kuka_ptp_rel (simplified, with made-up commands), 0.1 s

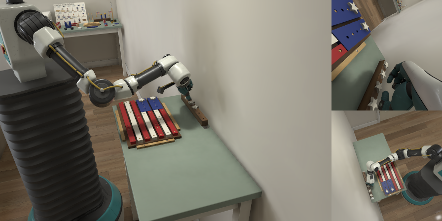R joints 23 40 82 72 -70 -84, 550 -418 80, 45 -11 -89, 37 93 8, 10, tips 17 29 106, 18 64 107, 6 43 73, -10 40 65, -21 39 59. Torso joints 399. Base. Camera -209 -1294 663, 51 71 -49, 80 -60 -4

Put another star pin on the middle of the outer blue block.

PTP_REL {A1 0.45, A2 -0.12, A3 -1.76, A4 -0.22, A5 1.23, A6 -2.68}
GRIP(10.7)
